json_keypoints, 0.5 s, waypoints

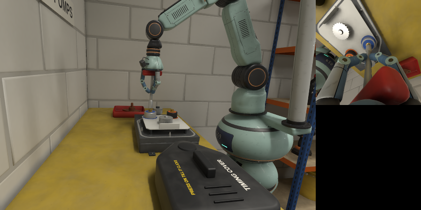R 432 -36 1060, 0 0 -100, 43 -90 0, 6, tips 0 -11 145, 10 5 145, -10 5 146. Base. Camera 547 748 1161, -18 -96 -21, -98 17 5
{"arm": {"points": [431.8, -35.6, 1180.2, 426.5, -24.3, 1060.1, 437.7, -47.7, 1060.2], "thumb": [0.0, -11.1, 145.5], "index": [9.6, 5.1, 145.2], "middle": [-9.7, 5.2, 145.8]}, "base": [0.0, 0.0, 0.000]}

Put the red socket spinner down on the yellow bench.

{"arm": {"points": [439.6, -30.1, 1226.8, 431.3, -21.6, 1106.7, 448.8, -39.3, 1106.8], "thumb": [-2.0, 5.2, 136.3], "index": [-10.6, -3.3, 131.4], "middle": [10.9, -8.9, 130.2]}, "base": [0.3, 0.0, 0.000]}
